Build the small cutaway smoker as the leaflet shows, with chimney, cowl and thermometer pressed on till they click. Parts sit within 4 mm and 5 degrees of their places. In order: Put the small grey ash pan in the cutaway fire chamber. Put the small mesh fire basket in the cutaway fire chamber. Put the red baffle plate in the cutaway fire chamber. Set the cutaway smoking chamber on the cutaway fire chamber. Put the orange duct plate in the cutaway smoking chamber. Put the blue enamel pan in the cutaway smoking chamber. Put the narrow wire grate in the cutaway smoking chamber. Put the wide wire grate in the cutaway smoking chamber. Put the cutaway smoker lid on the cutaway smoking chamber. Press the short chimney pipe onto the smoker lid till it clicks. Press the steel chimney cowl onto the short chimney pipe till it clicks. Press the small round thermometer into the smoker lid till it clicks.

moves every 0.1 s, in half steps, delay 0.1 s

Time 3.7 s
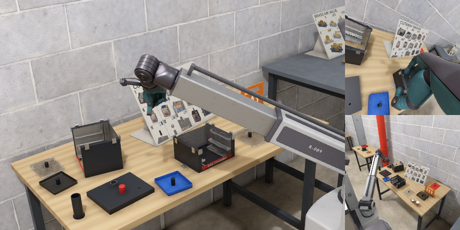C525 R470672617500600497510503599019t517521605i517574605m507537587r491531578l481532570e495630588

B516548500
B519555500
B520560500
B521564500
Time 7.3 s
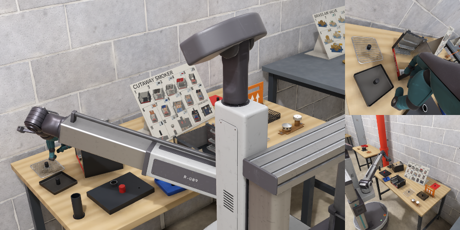C525 R381715617500600496530503595019t517521605i517574605m507537587r491531578l481532570e401666584

R472592528500504503500
R477576522
R482556516500502500500
R492528509
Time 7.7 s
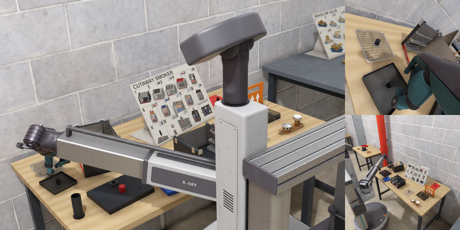C525 R375732622499600496532504595019t517521605i517574605m507537587r491531578l481532570e395682589

hold
hold
R501498501
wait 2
R502498504
hold
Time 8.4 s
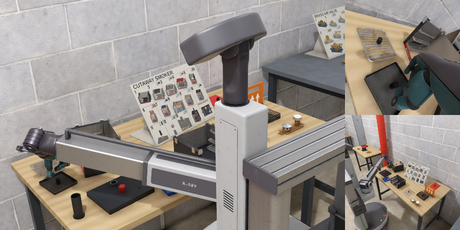C525 R374735623499600497533504594019t517521605i517574605m507537587r491531578l481532570e393685590

hold
hold
R501512499t500503499i500497500
R501526496t501505499i501495500
R501534496
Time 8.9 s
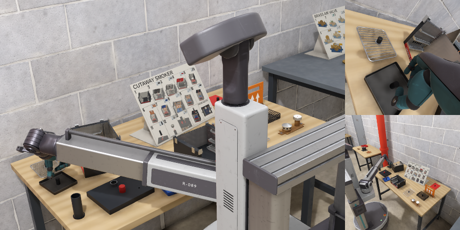C525 R374736623499600497533504594017t517523604i517572605m507537587r491531578l481532570e393686590

R501534499t501504500i501495500
R501530501i500496500
R501522501t500502500i500496500
R501512501t500502500i500495500
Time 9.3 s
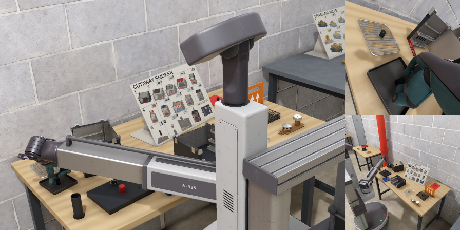C525 R375743622499600497533504594009t518528604i518566605m507537587r491531578l481532570e394692589

Rt500503500i501495499
Rt500503500i501495499
Rt500503500i501495499
Rt500503500i500501500
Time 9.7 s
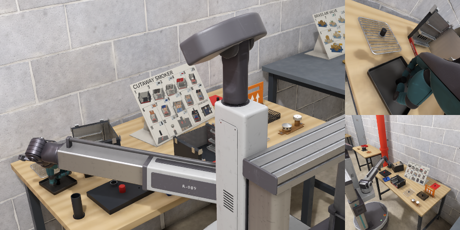C525 R375744622499600497533504594003t518531604i519561604m507537587r491531578l481532570e394693589

Rt500501500i500499500
Rt500502498i500496498m500499498r500500498l501500499
Rt500504497i501493496m500498496r500499496l502499497
Rt501506497i502492496m500498496r500499496l502499496
Rm500498496r500499496l502499496
Rt500506497i501492496m500498496r500499496l502499496
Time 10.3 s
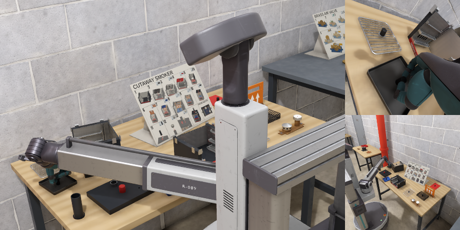C525 R375744622499600497533504594000t518533604i519559604m507535583r491530575l483531567e394693589

Rm500498496r500499496l501499496
Rm500499496r500499496l501499496
Rm500499496r500499496l501500497
R500498503m500499496r500499496l501500498
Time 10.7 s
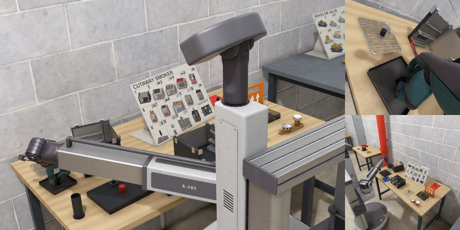C525 R375744622499600497533504594000t518534604i519560605m507533578r492529571l484530561e394693589

R500484503m500499496r500499496l500500498
R500466503500496500500i502491495m500499496r500499496l500501498
R499450501500486500500
R494444503500476500500m500500497r500500497l500501499
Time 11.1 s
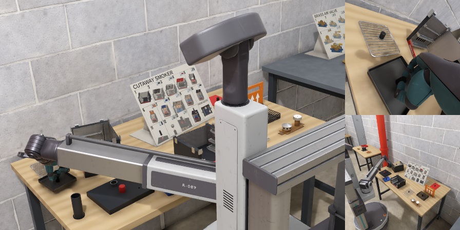C525 R374740622499600496531504595000t518534604i519560605m507532573r492528567l483530558e394691589

R492454503500468500500
R490470502500464500500
R490480499501460501500m500501498r500501497
R491482495500460503500
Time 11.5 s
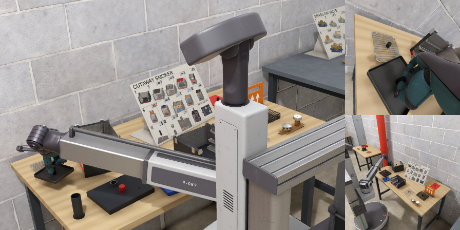C525 R372731622500600496508504600000t518534604i519560605m507532571r492528566l483531557e397683589

R491480492499460501500
R491480489500460500500
R491480486500462500500
R492480485500462500500
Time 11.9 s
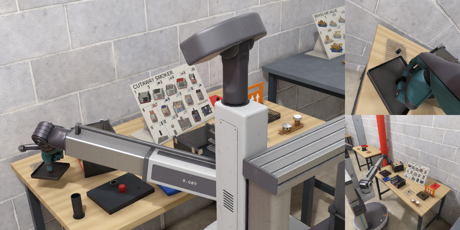C525 R370728620501600497479504598000t518534604i519560605m507532570r492529564l483531557e402680588

R494480483500460500500
R496482480499460501500
R498480476499460501500
R499480475500462500500
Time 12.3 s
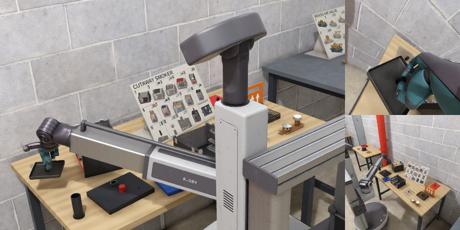C525 R369724616502600497452504588000t518534604i519560605m507532570r492529564l483531557e407677588

R500480473500462500500
R502482472499460501500
R504482469497460500500
R506480467499462499500
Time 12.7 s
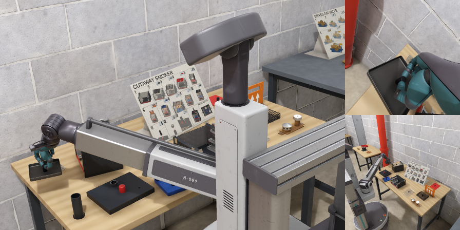C525 R369720610503600497429504571000t518534604i519560605m507532570r492529564l483531557e413674587

R508480464500462500500
R511480464500460500500
R514480464500460500500
R515480463499460499500
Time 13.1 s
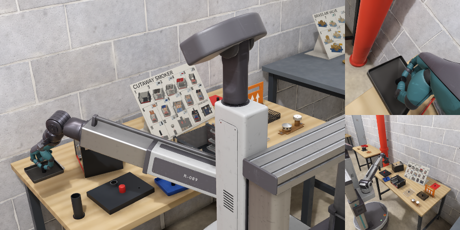C525 R370716602504600499412504548000t518534604i519560605m507532570r492529564l483531557e417671585

R520480461497460500500
R521482462497462500500
R527482462500462500500
R535482462499466499500
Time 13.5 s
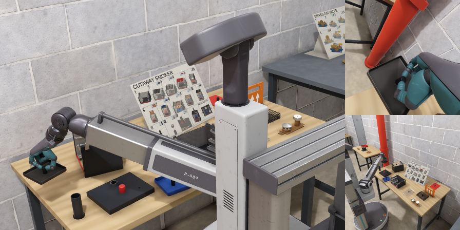C525 R374713594504600499402504521000t518534604i519560605m507532570r492529564l483531557e423667584

R565478470499480499500
R595478482
R610478489499502499500
R604480490
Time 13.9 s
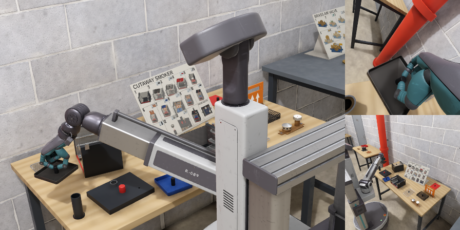C525 R389708587504600500401504509000t518534604i519560605m507532570r492529564l483531557e435665582

R585484491500504497500
R561488493
R531494499
R511496502499502499500
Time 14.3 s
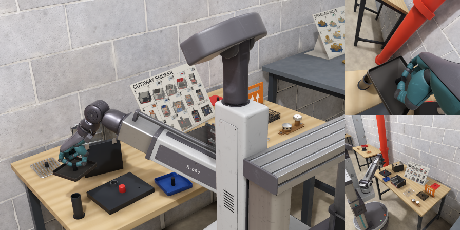C525 R405705585505600500401505511000t518534604i519560605m507532570r492529564l483531557e451663578

hold
hold
R501500501499500499500
B499495497
B498486492
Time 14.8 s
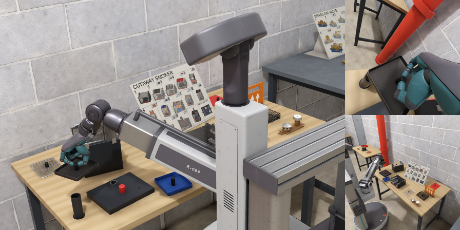C525 R405705585506600500401506511000t518534604i519560605m507532570r492529564l483531557e452662578

B496475486
B494465481
B492456476
B490448472
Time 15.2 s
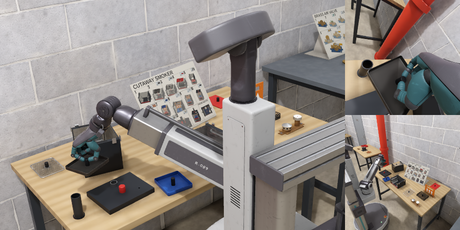C525 R416706595506600499401506515000t518534604i519560605m507532570r492529564l483531557e463662586

B489441468
B488436465
R500498503 B487432463
B486431462
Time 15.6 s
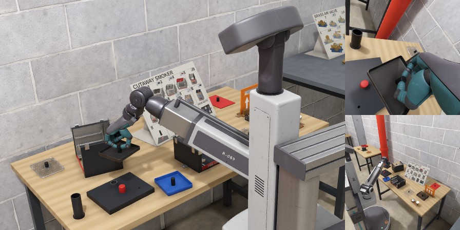C525 R444706617506600499403506524000t518534604i519560605m507532570r492529564l483531557e490662604

B486430461
B486432462
B487435464
B488439467
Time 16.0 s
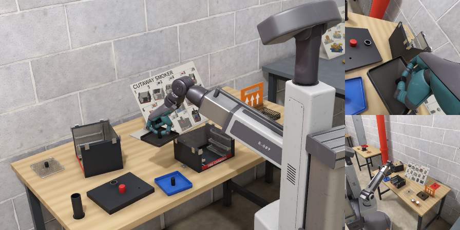C525 R482705640506600498406506534000t518534604i519560605m507532570r492529564l483531557e526662622

B490445470
B492453474
B493462479
R499500501 B495472485
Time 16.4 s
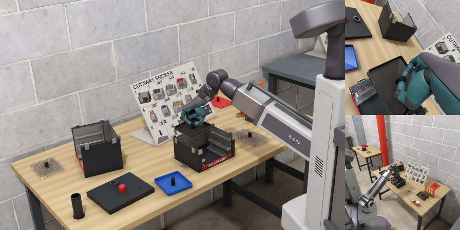C525 R514705656505600497410506542000t518534604i519560605m507532570r492529564l483531557e555662634

B497482490
hold
hold
hold
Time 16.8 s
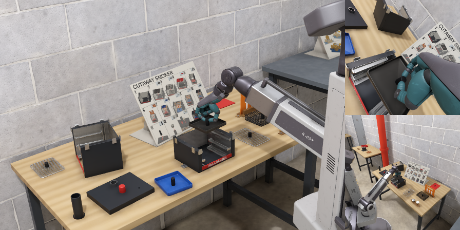C525 R525705661505600497411506545000t518534604i519560605m507532570r492529564l483531557e567662638

hold
hold
R503516497
R500536492500502503500
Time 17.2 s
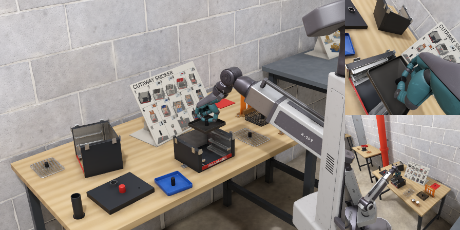C525 R525705661505600497411506545000t518534604i519560605m507532570r492529564l483531557e566662638

R498546490500504503500
R498546490500504503500
R500544494
R500544500
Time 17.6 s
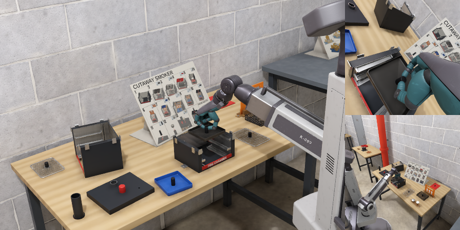C525 R524714659504600497412505547000t518534604i519560605m507532570r492529564l483531557e567670635

R500548503
R500550503
R503544503
R503532503
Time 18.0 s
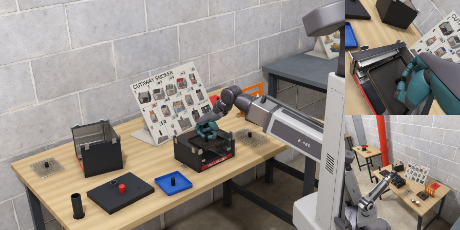C525 R524724658504600497412504547000t518534604i519560605m507532570r492529564l483531557e567679635

R501516501
R501506501
hold
hold
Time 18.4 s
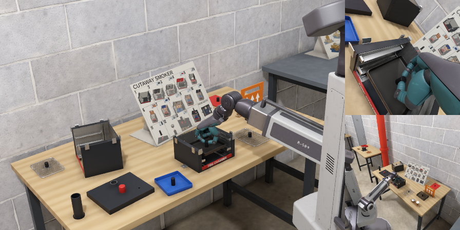C525 R524729658504600497412504547000t518534604i519560605m507532570r492529564l483531557e568683634

R500500503
R500504503
R500508503504500496500
R501510501507500490500
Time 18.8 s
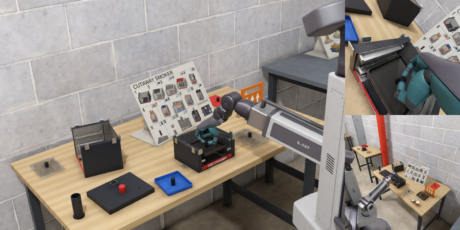C525 R524730659504600498412505547000t518534604i519560605m507532570r492529564l483531557e567683634

R500510500505500491500
R499512499
R497512500
R497514500
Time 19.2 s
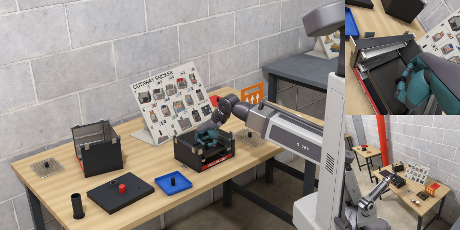C525 R524733658509600501412507547000t518534604i519560605m507532570r492529564l483531557e565684633

R501514501497500506500
R506512505492500512500
R506508505
hold
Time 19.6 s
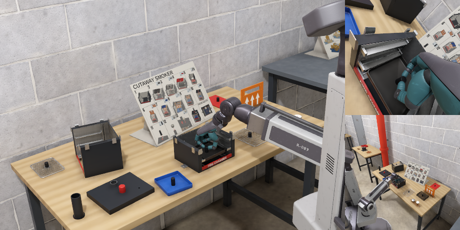C525 R524735658504600498412505547000t518534604i519560605m507532570r492529564l483531557e567688634

hold
hold
R501504501
R501510501500502503500
R501514501504502504500
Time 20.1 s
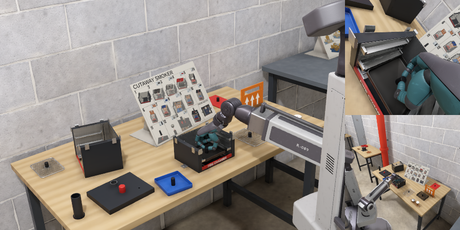C525 R524737658504600498412504547000t518534604i519560605m507532570r492529564l483531557e568688634

R501512501509500508500
R501510499
R506512497501500501500
R503512500496500496500
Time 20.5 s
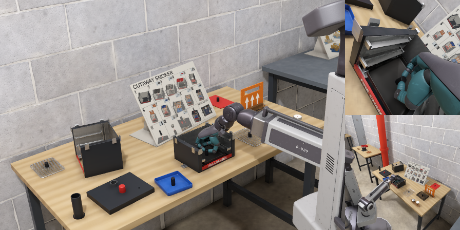C525 R524739658500600502412499548000t518534604i519560605m507532570r492529564l483531557e570692632

R499508504491500492500
R499504504
hold
hold
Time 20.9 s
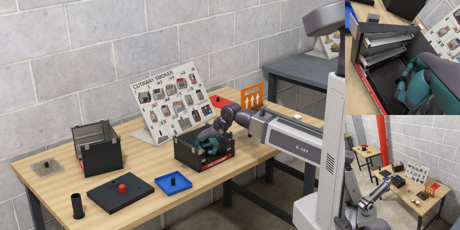C525 R524741658504600498412504548000t518534604i519560605m507532570r492529564l483531557e568692634

Rt501502498i501495497r500500499
Rt500501500i500501500r500500501l500500501
Rt500499500r499500500l499500500
Rr500500499l500500499
Rt500498500i499500500r500500499l501500500
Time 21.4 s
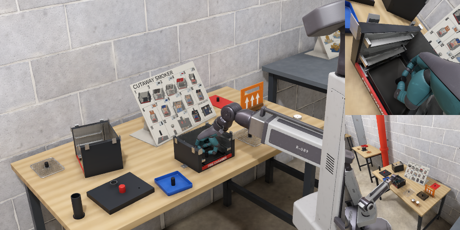C525 R524741658504600498412504548000t518534605i519562605m507532570r492529565l482531557e568692634

Ri500501500l501500500
Rt500495500i500505501m500500501r500500501l500500501
Rt500492501i499509500m500501508r500501505l500500506
Rt499490501i498510500m500502509r500501506l500499508
Ri498508500m500502509l500500506
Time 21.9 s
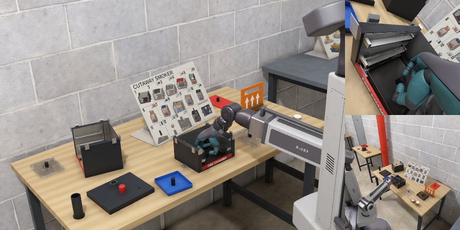C525 R524741658504600498412504548007t518528605i518567606m507533572r492529566l482531558e568692634

Rt499497500i499504500m499503508r499501503l500500506
Rt500499499m499502507r499501503
R500490503t500500499m500501505r500501503l501500504
R500472503m500501502r500501503l501501502
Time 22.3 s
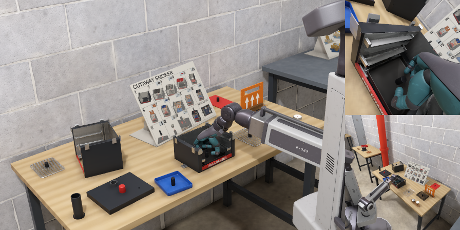C525 R524741658504600498412504548019t517522605i517574606m506536583r491530573l482530566e568692634

R501446501m500501502r500501503l500501502
R503418503l500501502
R504398504m500500501r500500502l500501502
R505390507l500501502
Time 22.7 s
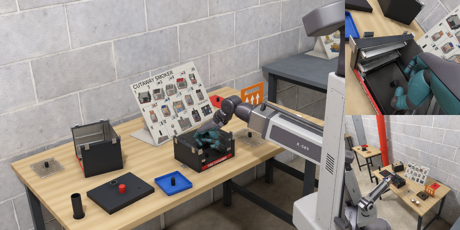C525 R524731658503600498412504548019t517522605i517575606m506536586r492531577l482531568e568684634

R511406529497504500500
R523438567497508500500
R537468596500510500500
R544488606500510500500
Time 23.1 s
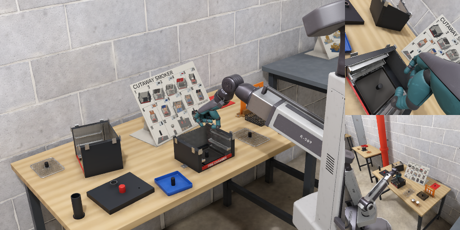C525 R526712664503600497414504550019t517522605i517575606m506536587r492531578l482532570e568668640

R550498608500512500500
R554500607500512500500
R558502602503512500500
R561502599503512500500
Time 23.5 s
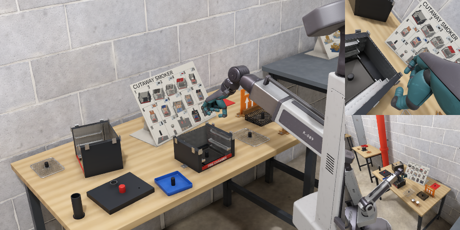C525 R536710686503600496418504557019t517522605i517575606m506536587r492531578l482532570e575666657

R565506598501512499500
R568508595501512499500
R573514592503512500500
R576518589501510501500
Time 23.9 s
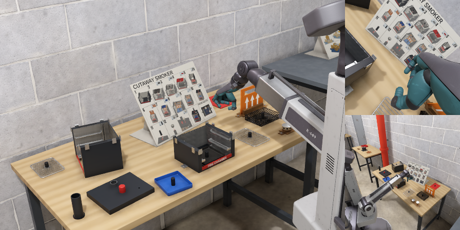C525 R549712706503600496423504564019t517522605i517575606m506536587r492531578l482532570e584667673

R577524584500510500500
R579528580501510499500
R580532576501510499500
R584536574501510499500
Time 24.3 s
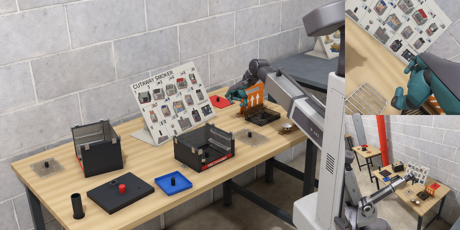C525 R565716724502600497428504569019t517522605i517575606m506536587r492531578l482532570e597671687

R587536571501510499500
R587536568500510500500
R588536564500510500500
R589536560501510499500
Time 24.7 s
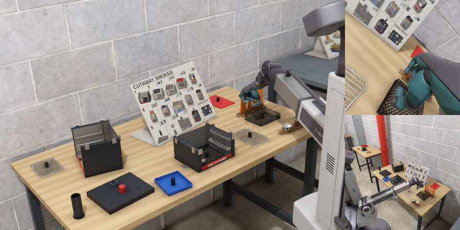C525 R583724738502600496433504574019t517522605i517575606m506536587r492531578l482532570e610677699

R579532550503510500500
R563522538
R541516524500504500500
R519506512
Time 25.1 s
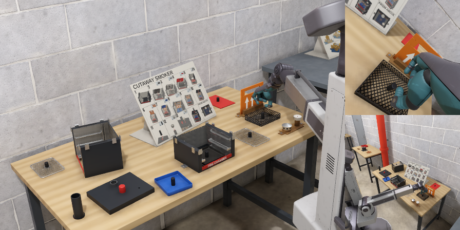C525 R599730749501600497437503578019t517522605i517575606m506536587r492531578l482532570e623683707

hold
hold
R500500500
hold
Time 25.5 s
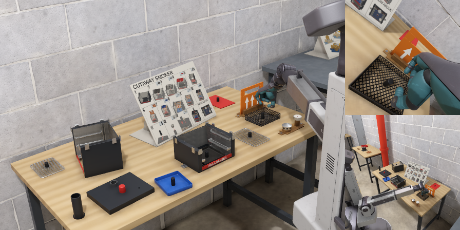C525 R601731750501600497438503579019t517522605i517575606m506536587r492531578l482532570e625683708

hold
R500502500
hold
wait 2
R493510493501500499500t500503500i500496500
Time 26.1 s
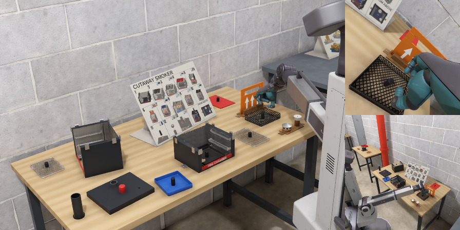C525 R601732750501600497438503579019t517522605i517575606m506536587r492531578l482532570e625684708

R487522485501502499500t500505500i500495500
R487532485i501495500
R492536490i501495499
R497534497i501495499
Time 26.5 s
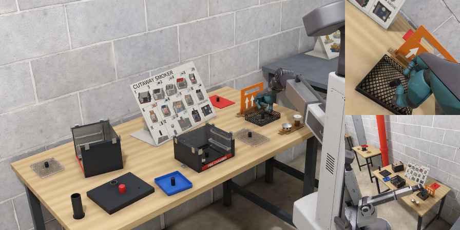C525 R599736748502600497439503579012t517526605i517570606m506536586r492531578l482532570e623687705

R500528500t500502499i500495499
R501516501t500503499i500495499
Rt501503500i501495500
Rt501503500i501496500
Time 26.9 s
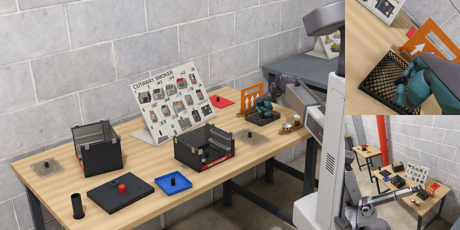C525 R599741747502600497439503579006t517529604i518563604m506536586r492531578l482532570e622692704

Rt500503500i500495499
Rt500504500i500501500
hold
Rt501501498i501496498m500500499r500500499
Rt500504497i501492496m500498496r500499496l501500497
